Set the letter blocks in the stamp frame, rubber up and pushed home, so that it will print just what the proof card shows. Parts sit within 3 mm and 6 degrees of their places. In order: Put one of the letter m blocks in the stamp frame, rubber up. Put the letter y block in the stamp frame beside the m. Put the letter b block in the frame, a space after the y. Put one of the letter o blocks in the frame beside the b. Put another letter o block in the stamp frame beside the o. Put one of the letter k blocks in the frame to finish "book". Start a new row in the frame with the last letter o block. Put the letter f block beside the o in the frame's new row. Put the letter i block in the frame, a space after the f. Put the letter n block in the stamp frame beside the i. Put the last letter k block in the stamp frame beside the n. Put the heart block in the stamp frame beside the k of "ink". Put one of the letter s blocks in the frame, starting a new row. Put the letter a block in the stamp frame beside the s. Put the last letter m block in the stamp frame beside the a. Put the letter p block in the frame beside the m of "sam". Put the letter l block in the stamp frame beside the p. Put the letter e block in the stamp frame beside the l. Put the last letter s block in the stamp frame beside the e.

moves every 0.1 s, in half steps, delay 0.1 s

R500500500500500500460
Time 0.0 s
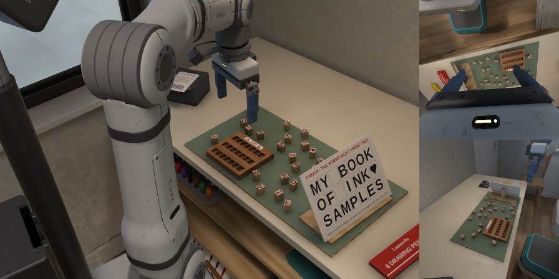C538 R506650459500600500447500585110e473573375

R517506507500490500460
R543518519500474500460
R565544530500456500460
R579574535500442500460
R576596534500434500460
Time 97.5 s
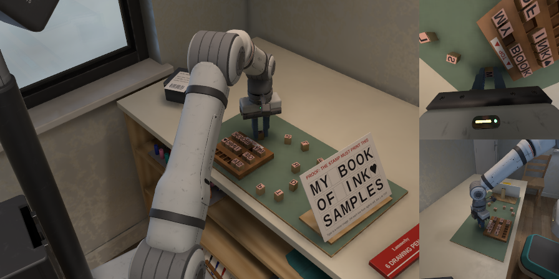C538 R523717520500600500402500481018e497611445

hold
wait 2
R500468500
R499442498500504500500
R492440489500526500500
R484462482500550500500
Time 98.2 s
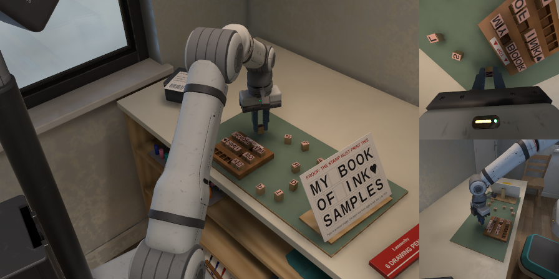C538 R523708519500600500401500488018e495607442

R476480470500574500500
R472492464500592500500
R471496459501600502500
R469498460500600503500
R469500460498600501500
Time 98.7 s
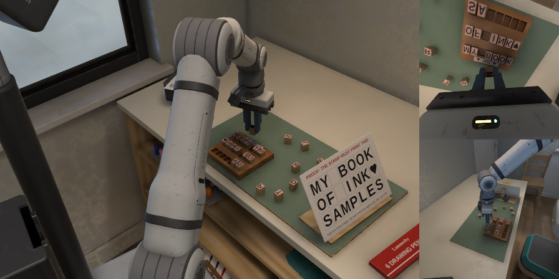C538 R515706509500600500429500570018e491599435

R469500460498602501500
R469498460500602500500
R471498459500600500500
R469500460500600500500
R469500460500602500500
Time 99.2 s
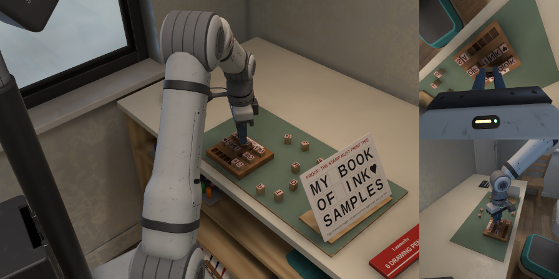C538 R507706499500600500504500600018e487592428

R469500460500602500500
R471500462498598501500
R477504467498580501500
R483506476500558500500
R491504487500532500500
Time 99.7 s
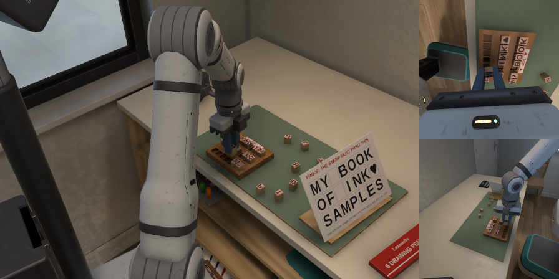C538 R500707490500600500575500566018e484588422

hold
hold
R500516500500500500500
R500530500500502500500
R500532500
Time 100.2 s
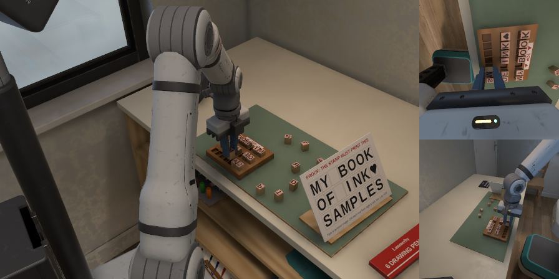C538 R500711490500600500577500564018e484589424

R500522500
R500518500
R500520500
R500514500
hold
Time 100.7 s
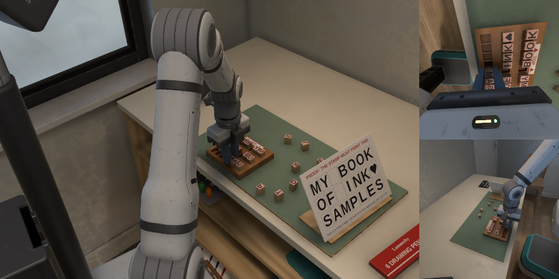C538 R500715490500600500577500564018e485591427

hold
R500504500500500500512
R500500500
hold
hold
hold
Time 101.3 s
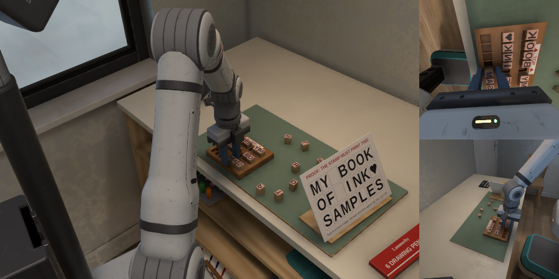C538 R500715490500600500577500564030e485591427

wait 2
R500480500
R502464496
R514466478
R530480459
R545490439
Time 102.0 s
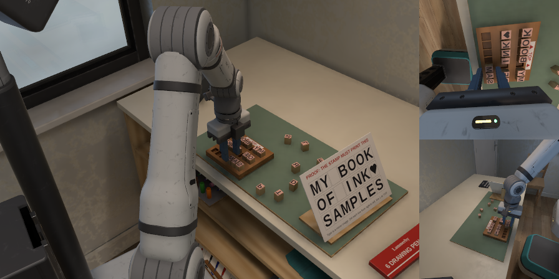C538 R502709487500600500577500564030e485587421

R554494425
R557502418
R555508419
R546514433499498498500
R534514451
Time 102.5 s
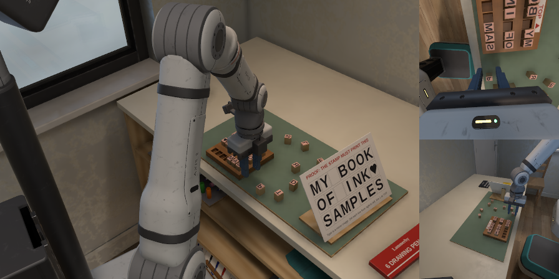C538 R516709467500600500577500564030e490583410

R517510476
R506502491
hold
hold
R501516502
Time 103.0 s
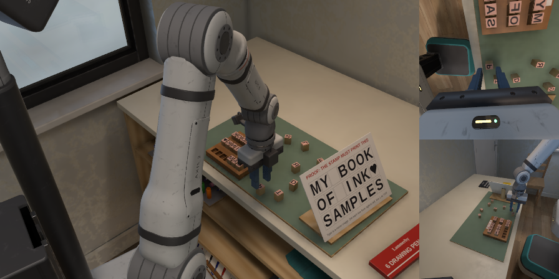C538 R519711462500600500576500565030e491582409

R501532502
R501534502
R500522500500500500470
R499512498
R500506500
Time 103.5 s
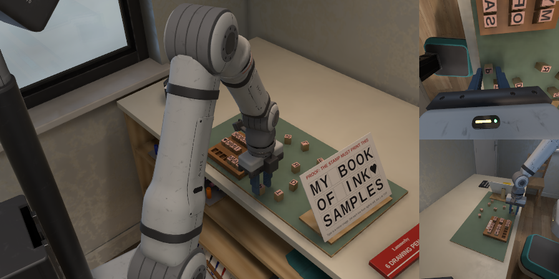C538 R519718463500600500576500565024e493585414

hold
hold
hold
hold
R500470500
R500442503500496500500
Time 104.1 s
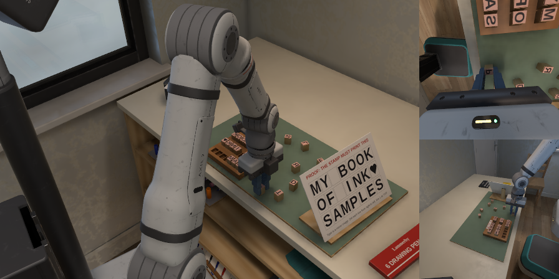C538 R519716463500600500576500565018e493584412

R493438507500478500500
R489458515500454500500
R483480524498430501500
R479490529498414501500
R476498532500408500500
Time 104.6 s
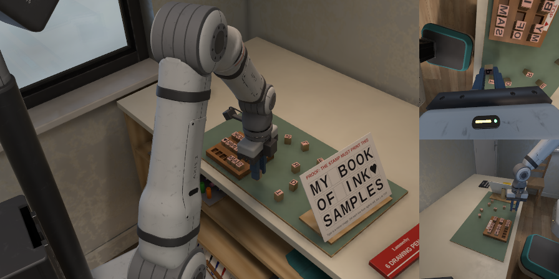C538 R517706467500600500546500589018e489582408

R476500532501408502500
R478500531501406502500
R478500531500406500500
R476500532500406500500
R476500532500406500500
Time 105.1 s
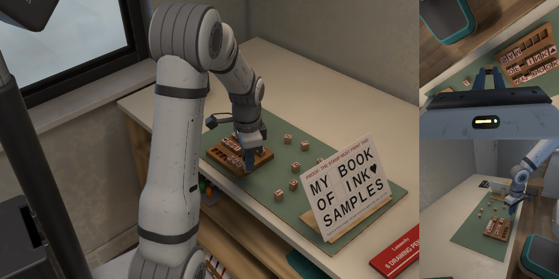C538 R511706475500600500463500593018e487584413

R477500533500406500500
R476500532500406500500
R478500531501406502500
R478500531501406502500
R478500531500408500500
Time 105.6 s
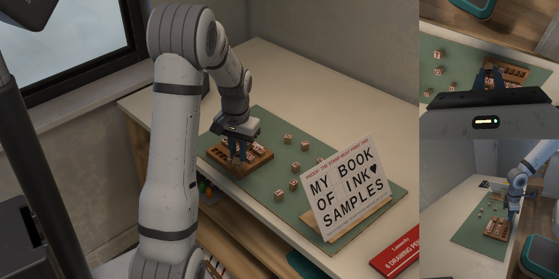C538 R504706483500600500405500532018e485586418

R476500532500406500500
R476500532502406499500
R478502531502410499500
R481504526500426500500
R488506518500446500500
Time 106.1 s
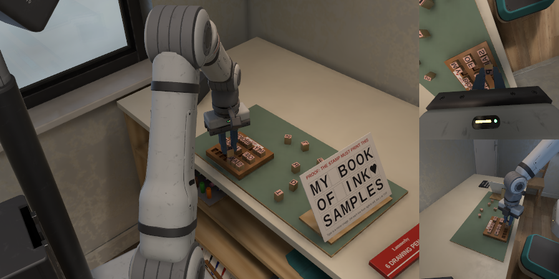C538 R498706492500600500415500447018e483589423

R494502509501470502500
hold
R500500500500498500500
hold
hold
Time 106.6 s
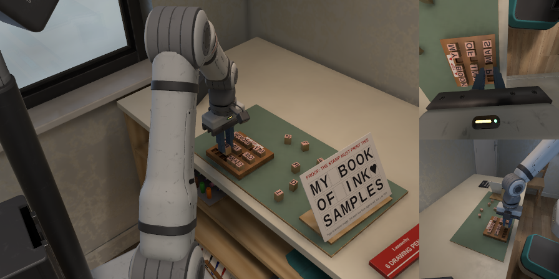C538 R497707494500600500424500435018e482589424

R499516498
R499532498
R498532501
R498522501
R500520500
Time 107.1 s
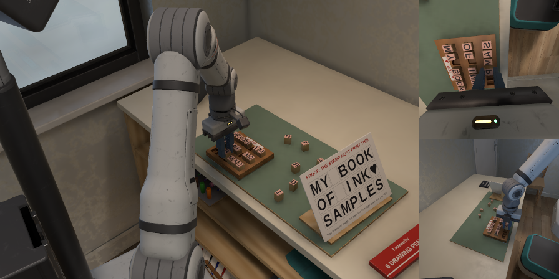C538 R497713494500600500424500435018e483591427

R500520500
R500514500
hold
hold
R500504500500500500512
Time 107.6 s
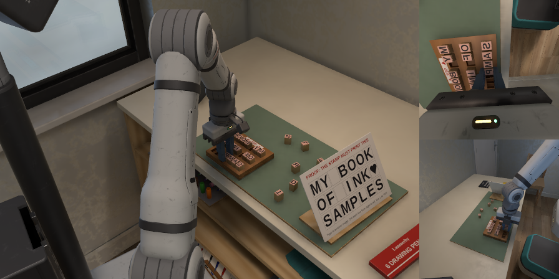C538 R497715494500600500424500435018e483592429

R500500500
hold
hold
hold
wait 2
R500480500
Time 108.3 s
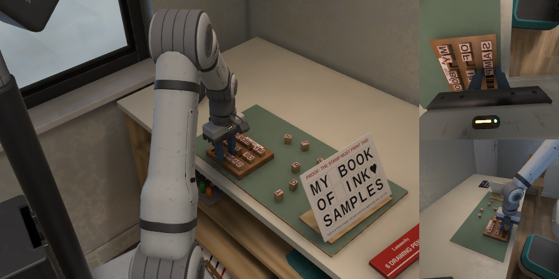C538 R497715494500600500424500435030e483592428

R506462501500502500500
R532464507500506500500
R565480512500512500500
R598494521498518501500
R618498524500522500500
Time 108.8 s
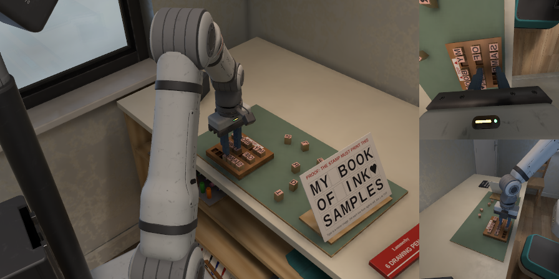C538 R509708496500600500419500442030e488592427

R628500524500524500500
R631502525499524498500
R631504525499524498500
R626508526502524499500
R603514520502520499500
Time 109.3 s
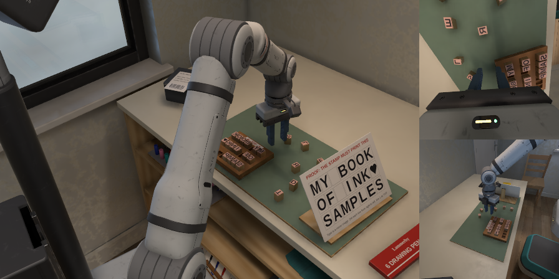C538 R540709502499600500409499459030e505603433

R574518514500514497500
R537512508499508498500
hold
hold
hold
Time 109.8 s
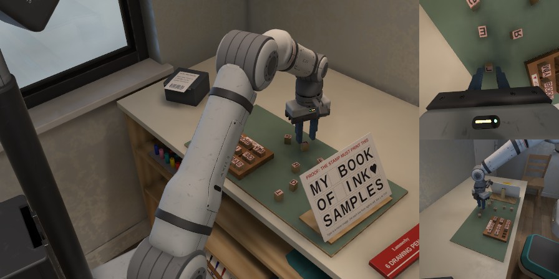C538 R553711504500600500405500468030e511608436

R500500500
hold
R500508500
R502522499
R502528499
R502524499
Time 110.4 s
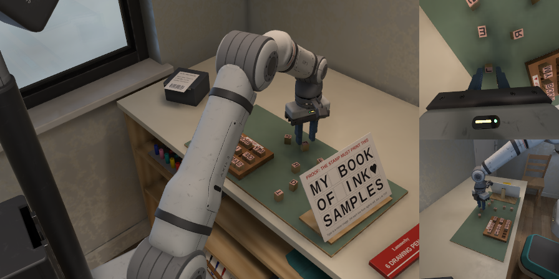C538 R554714504500600500405500468030e512610437

R500516500502500499470
R500510500
R498504501500500500500
hold
hold
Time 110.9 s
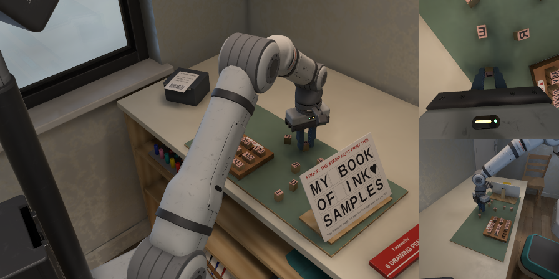C538 R554717504500600500405500468019e512610438

hold
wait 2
R502468499
R497440500500504500500
R483440497500522500500
R465462496500546500500
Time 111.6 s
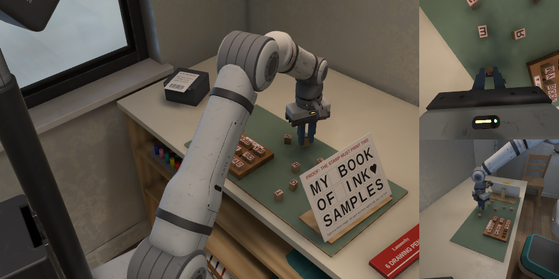C538 R553709504500600500405500470018e510606435

R448482493500568500500
R435490492500584500500
R430496491501592502500
R430498491500594503500
R431500490498594501500
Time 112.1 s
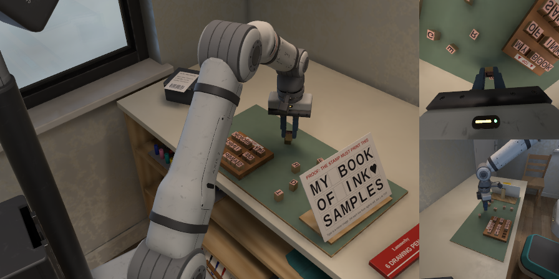C538 R536706502500600500411500546018e501599432

R431500490500594500500
R431500490500594500500
R431498490501594502500
R430498491501592502500
R430498491500592500500
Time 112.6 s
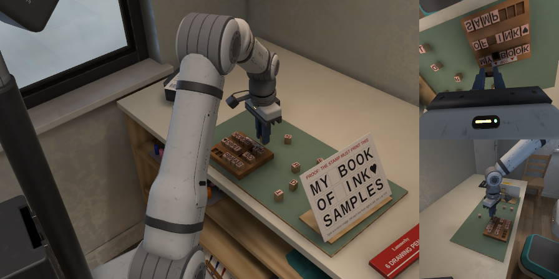C538 R520706500500600500469500595018e492594429

R431498490498594501500
R433500492498594501500
R433502492500594500500
R433502492500590500500
R444502491501574502500
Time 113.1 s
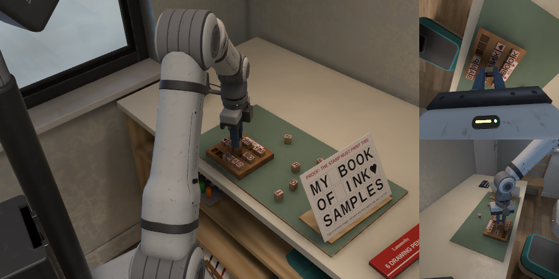C538 R502706498501600500551500586018e484591427

R461504493501554502500
R479504498500530500500
hold
R500500500500502500500
hold
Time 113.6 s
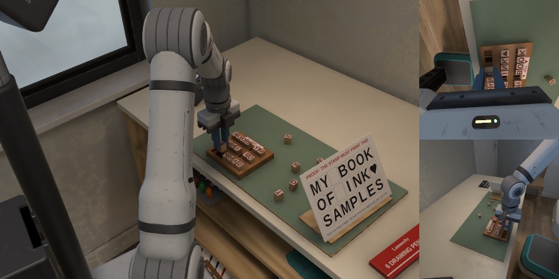C538 R494707497500600500576500565018e481590426

R500502500
R500516500
R500530497
R502530499500502500500
R500522500
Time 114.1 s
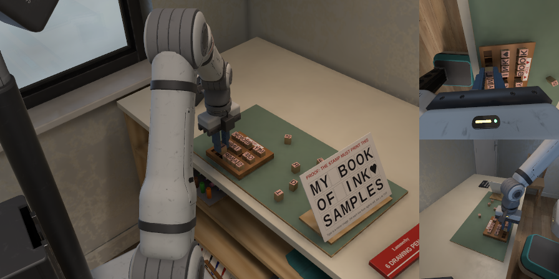C538 R495711497500600500576500565018e482592429

R500518500
R499520498
R500516500
hold
hold
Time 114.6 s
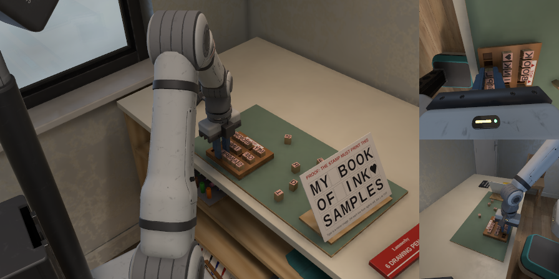C538 R495715497500600500577500564018e482593430

R500502500500500500512
R500500500
hold
hold
hold
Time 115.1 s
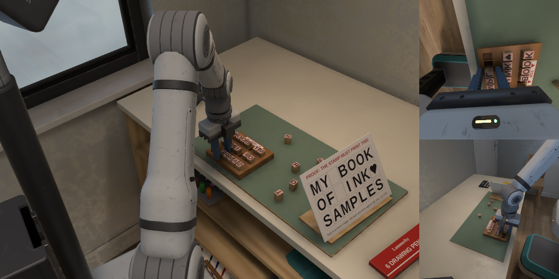C538 R495715497500600500577500564030e482593430

R500498500
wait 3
R500480500
R504462499500496500500
R531464495500482500500
R563480489500468500500
